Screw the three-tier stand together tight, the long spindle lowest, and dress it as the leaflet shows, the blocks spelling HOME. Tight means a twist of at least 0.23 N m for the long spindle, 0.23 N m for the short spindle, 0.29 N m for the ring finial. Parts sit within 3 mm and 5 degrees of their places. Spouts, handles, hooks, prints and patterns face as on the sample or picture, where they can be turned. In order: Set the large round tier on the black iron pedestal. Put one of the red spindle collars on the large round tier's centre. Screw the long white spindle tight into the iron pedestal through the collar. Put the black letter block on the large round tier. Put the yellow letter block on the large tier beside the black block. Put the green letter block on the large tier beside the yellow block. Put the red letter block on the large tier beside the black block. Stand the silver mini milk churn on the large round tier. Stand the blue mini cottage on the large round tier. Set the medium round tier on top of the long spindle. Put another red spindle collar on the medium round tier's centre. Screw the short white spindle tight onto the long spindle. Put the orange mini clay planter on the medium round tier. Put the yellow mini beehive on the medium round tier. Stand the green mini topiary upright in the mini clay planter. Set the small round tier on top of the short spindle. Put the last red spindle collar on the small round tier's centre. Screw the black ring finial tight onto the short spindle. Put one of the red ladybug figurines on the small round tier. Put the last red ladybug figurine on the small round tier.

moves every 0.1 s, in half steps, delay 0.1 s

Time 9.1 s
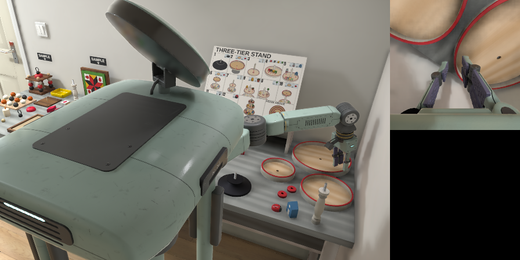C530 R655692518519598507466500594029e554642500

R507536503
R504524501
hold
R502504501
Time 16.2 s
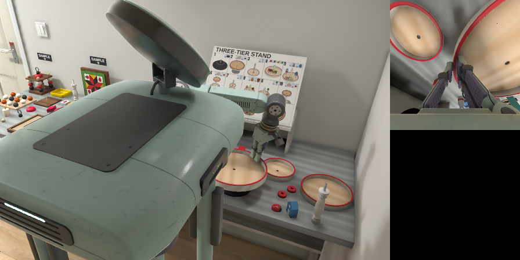C530 R566681517486598515419498442009e485620522

R504508501500500500500
R500504500
hold
hold
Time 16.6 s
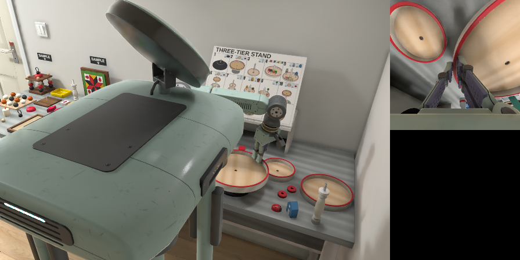C530 R568682518487598516418499442009e486621523

hold
R500500500
hold
R498504499
R498506499
R500508500
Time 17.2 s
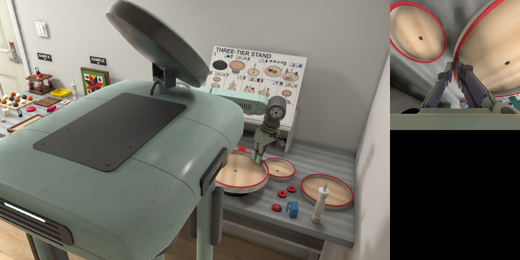C530 R567683518487598516418499442009e486621523

R501508498
R501510498
R500510500
R500510500
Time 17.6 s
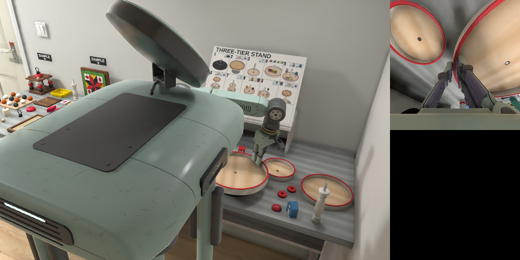C530 R567685517487598516419499442009e486622523

R500510500
R500510500
R500510500
R498510499
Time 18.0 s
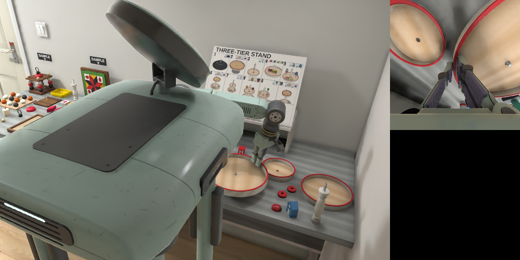C530 R568687518487598516418499442009e486623523

R499508497
R500508500
R500510500
R500510500
